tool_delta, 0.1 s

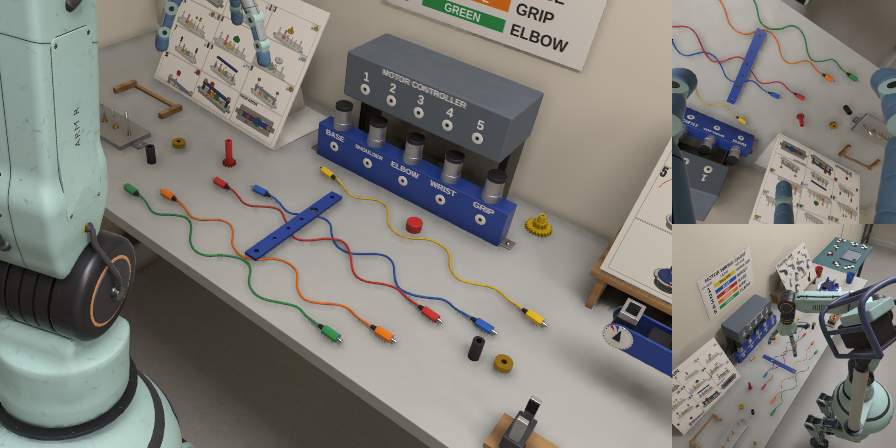R -132 368 840, 0 100 0, -78 0 62, 142, tips 0 -82 147, 71 41 147, -71 41 147. Base. Camera 729, 5 64 77, 100 -8 0

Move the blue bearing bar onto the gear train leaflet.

R499500520500500500500 B500500500
